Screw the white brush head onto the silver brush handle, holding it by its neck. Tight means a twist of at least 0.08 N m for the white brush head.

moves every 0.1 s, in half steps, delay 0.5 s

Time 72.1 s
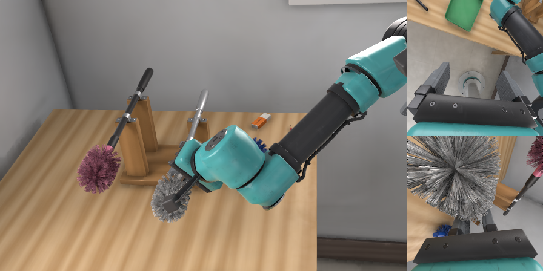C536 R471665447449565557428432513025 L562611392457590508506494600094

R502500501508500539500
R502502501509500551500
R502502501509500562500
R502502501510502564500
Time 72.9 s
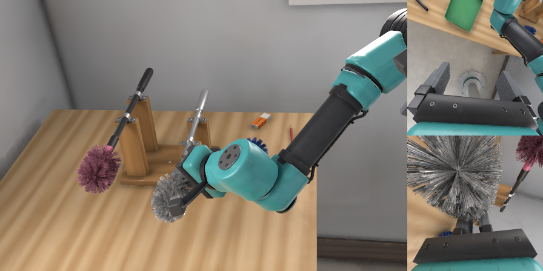C536 R472666447431540560454411508015 L562611392457590508507494600094

hold
R500500500500502498510
R500500500499502496500
R502500501496500484500
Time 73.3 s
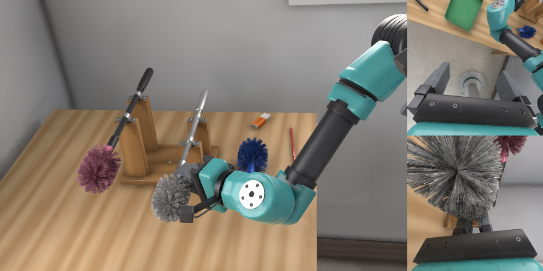C536 R472666447423515561483402503015 L562611392457590508507494600094

R502498501495500470500
R500494502490500453500
R498496500489500439500 L500500500
R498496499488500437500
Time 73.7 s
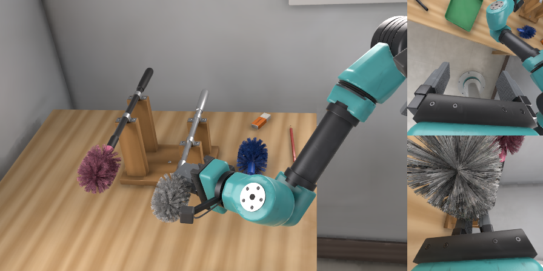C536 R472666447423516562482402503024 L562611392457590508507494600094

R498498499490500443500
R499498496491500455500
R499500496494500468476
R500502498496500484500
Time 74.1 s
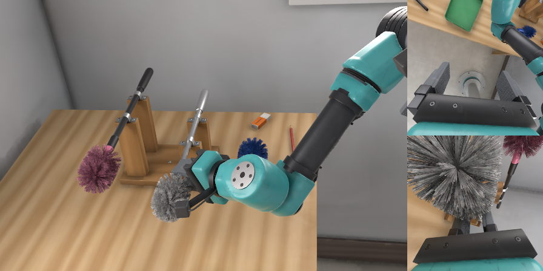C536 R472666448431539561456411508025 L563611392457590508507494600094

hold
R500500502502502508500
R502500501504502517500
R502500501508500533500
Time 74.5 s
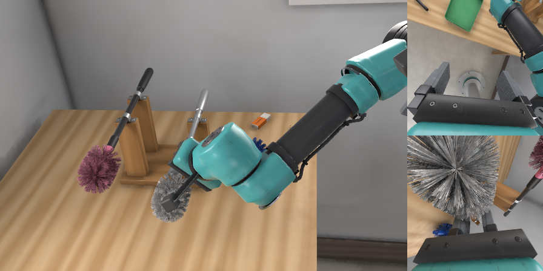C536 R471665447452567556425435514025 L563611392457590508506494600094

R502500501510500547500
R502502501510500557500
R502502501512500563500
R502502501510500557500
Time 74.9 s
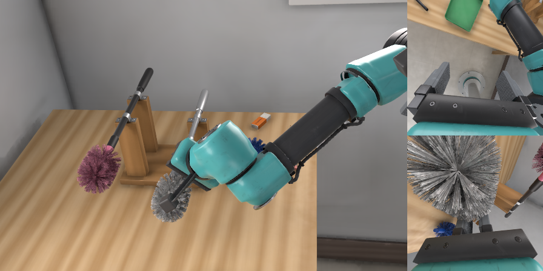C536 R471665447452567557426435514015 L562611392457590508507494600094

R502502501507500544510
R502502501503500528500
hold
R500500500498500492500
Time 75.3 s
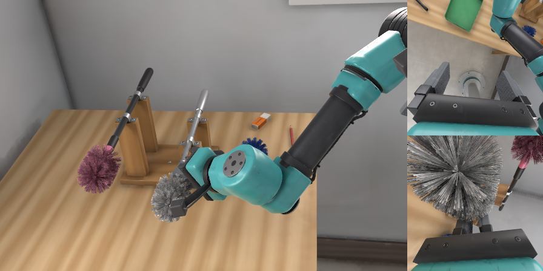C536 R472666447429534561461408506015 L562611392457590508507494600094

R500498500496500476500
R500496502494500458500
R499496502490500443500
R500496498488500437500
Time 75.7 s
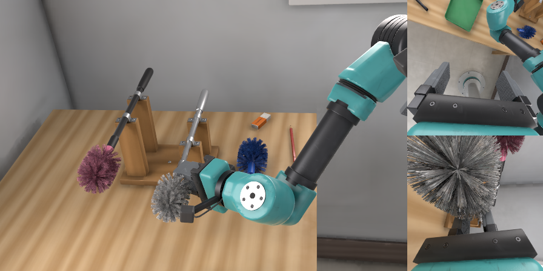C536 R472666447423516562483402503025 L562611392457590508507494600094

R500496498489500439500
R498498499489500447500
R499500496493500463500
R500502498497500478475
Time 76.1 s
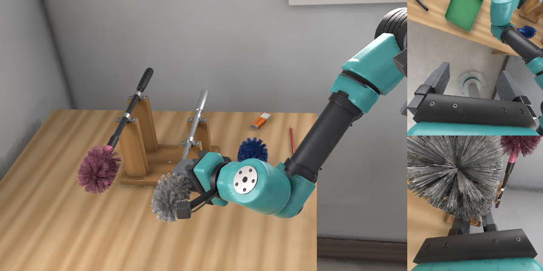C536 R472666448431540561455411508025 L563611392457590508507494600094

hold
R500500500501502504500
R502498500503502514500
R502500500507500527500
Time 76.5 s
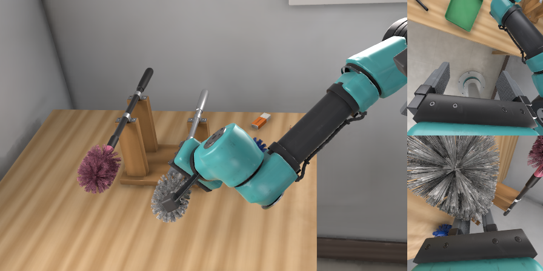C536 R471665447452567556425435514025 L562611392457590508506494600094

R502500501509500543500
R502502501509500553500
R502502501509500562500
R502502501509500562500
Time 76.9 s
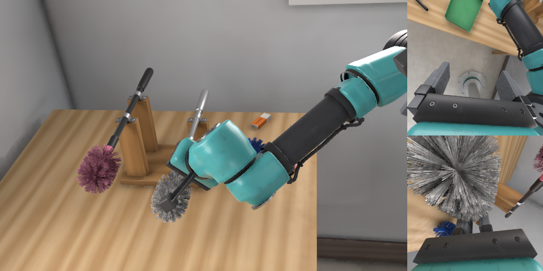C536 R471665447453568557425436514015 L562611392457590508507494600094

R502502500508500549500
R502502500504500534510
hold
R502500501500500500500
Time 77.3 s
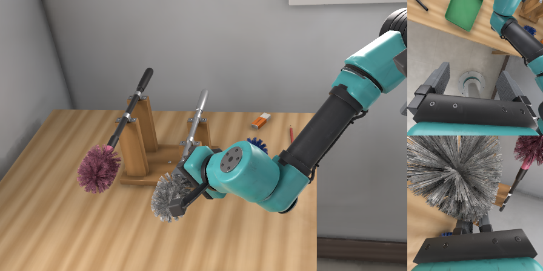C536 R472666447431539561456410507015 L562611392457590508507494600094

R500498502498500482500
R500498502493502465500
R500496502489502449500
R500496500489500439500
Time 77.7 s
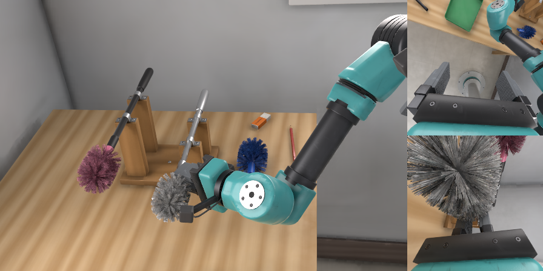C536 R472666447423516562482402503021 L562611392457590508507494600094

R498496499489500439500
R498498499490500443500
R499500496491500457500
R499500496495500470500
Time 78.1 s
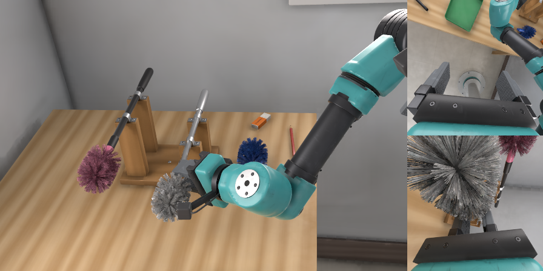C536 R472666448430537561459409508025 L562611392457590508507494600094

hold
R502500500499500496500
hold
R500500500
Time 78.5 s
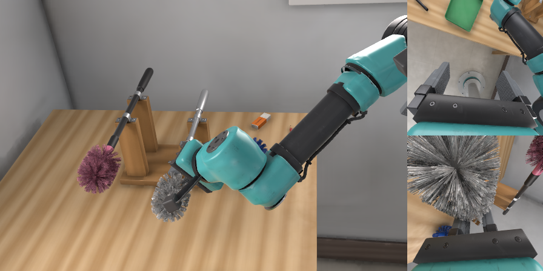C536 R471665447449564557429431513025 L562611392457590508506494600094

R500500500500500500476
hold
R499500502501500504500
R500502502503502512500
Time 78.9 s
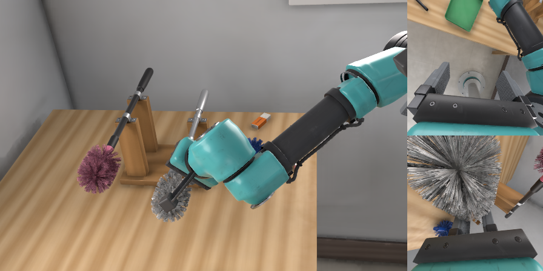C536 R472665447455570556422439514025 L563611392457590508507494600094

R500502502505502519500
R499502502507500535500
R500504502508500549500
R500504502511500559500
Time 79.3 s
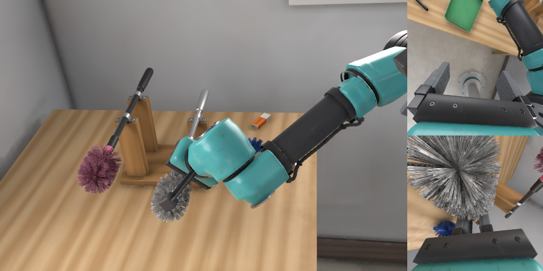C536 R472665447454569556423438514015 L563611392457590508507494600094

R500504502511500561500
R500504502510500555500
R500504500507500544510
R500502500504500524500
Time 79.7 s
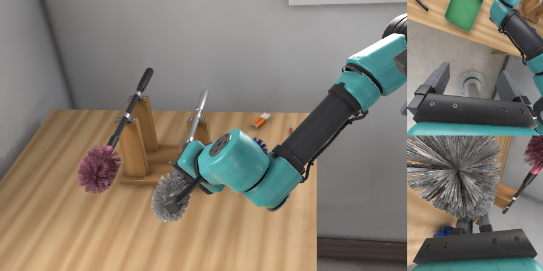C536 R472665447441556559438422511015 L563611392457590508507494600094

R498502500501500506500
R500500502497500488500
R500500502493500473500
R500494502491502455500
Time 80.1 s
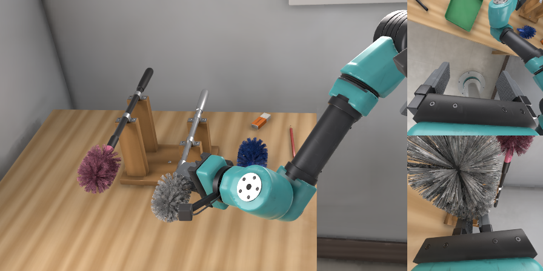C536 R472666447423518562480402503016 L562611392457590508507494600094

R499496502489502439500
R500496500488500437500
R498498500489500441500
R499498496492498452500
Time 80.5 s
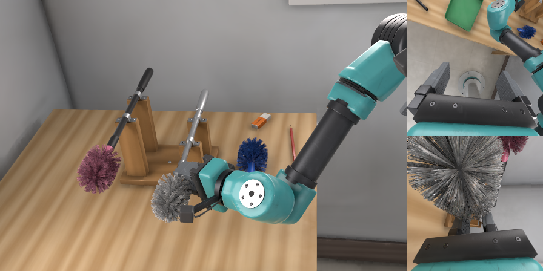C536 R472666447425524561473404505025 L563611392457590508507494600094

R501500496494498467476
R500500500495500481500
hold
R500500500501502506500
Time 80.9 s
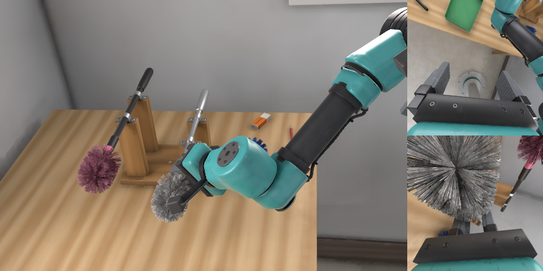C536 R471665448444559559434426512025 L563611392457590508507494600094

R500500500504502516500
R500502500507500529500
R500502500509500545500
R500502500510500557500
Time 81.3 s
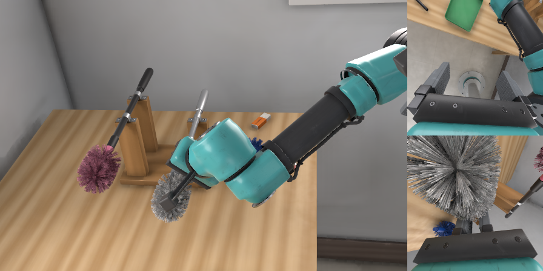C536 R471665448454570556423438514015 L563611392457590508507494600094

R500504500509500562500
R500504500508500558500
R500504498508500548500
R500502498505500530510
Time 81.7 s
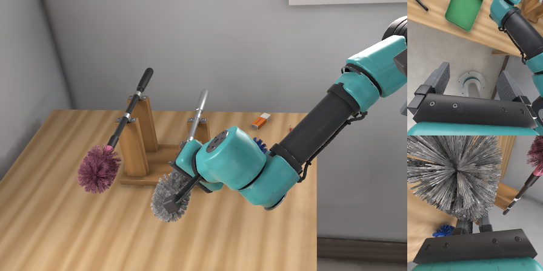C536 R472665447444558559434425511015 L563611392457590508507494600094

R500502498501500514500
R500500500499500496500
R500498502497500478500
R500496502493500463500
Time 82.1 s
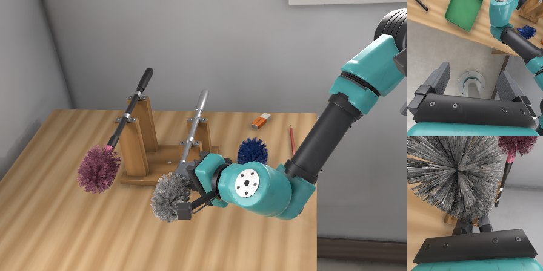C536 R472666447425524562473404505015 L562611392457590508507494600094

R500496502490500445500
R500496502488500437500
R498496499489500439500
R498498499489500447500
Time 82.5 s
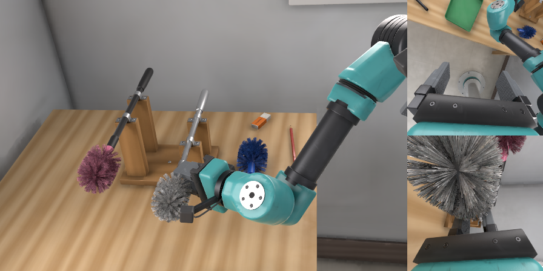C536 R472666447424522562476403504025 L563611392457590508506494600094

R499500496492500461500
R500500500496500474475
hold
R500500500500500500500
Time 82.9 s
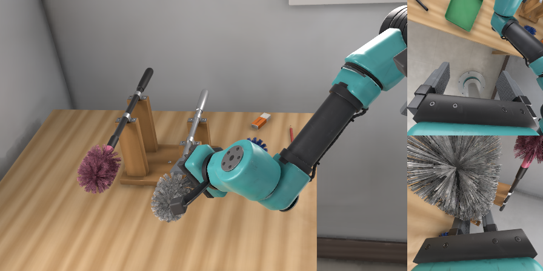C536 R472665448439552559442419510025 L563611392457590508507494600094

R500500498503502512500
R500500500506502523500
R500502500508500539500
R500502500509500551500
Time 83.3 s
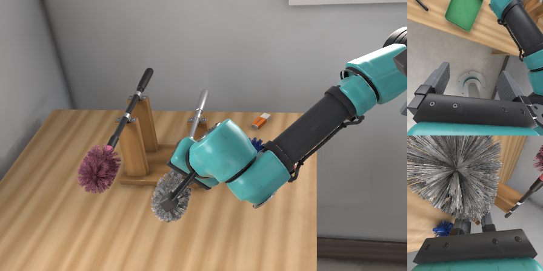C536 R471665448454569556423438514016 L563611392457590508507494600094

R500504500511500561500
R500504498512500563500
R500502498509498553500
R500502498506498540500
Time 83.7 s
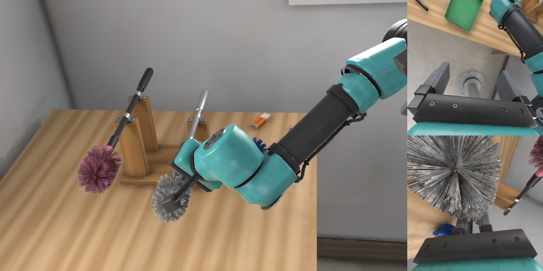C536 R472665448447561558431428513015 L562611392457590508507494600094

R500502498503500520500
hold
hold
R500500498500498500510
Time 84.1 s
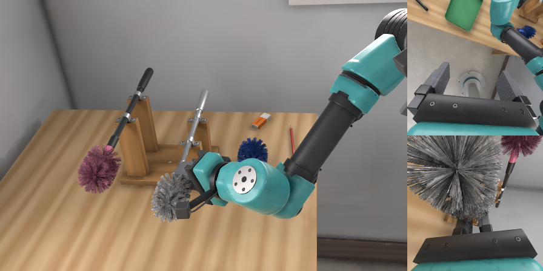C536 R472666447426526562470405505015 L562611392457590508507494600094

R500500498499498496500
R500500500496500484500
R500498500495500470500
R500496502490500453500
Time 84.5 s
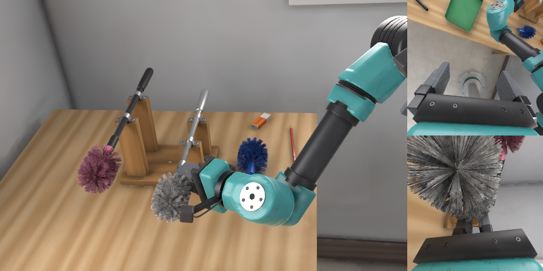C536 R472666447423515562483402503015 L563611392457590508507494600094

R501496504489502439500
R500496500488500437500
R498498499487500441500
R497498497491500455500
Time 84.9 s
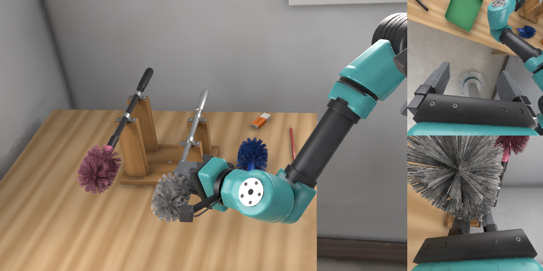C536 R472666447424522562475403504025 L563611392457590508507494600094

R499500496494500468475
R500500500498500482500
R502500500499500496500
R500500500502500508500
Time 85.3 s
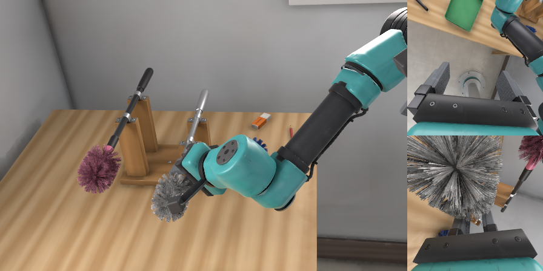C536 R472665448445560558433427513025 L563611392457590508507494600094

R500500500504500517500
R500500502506502533500
R502502501510502549500
R502502500511500559500
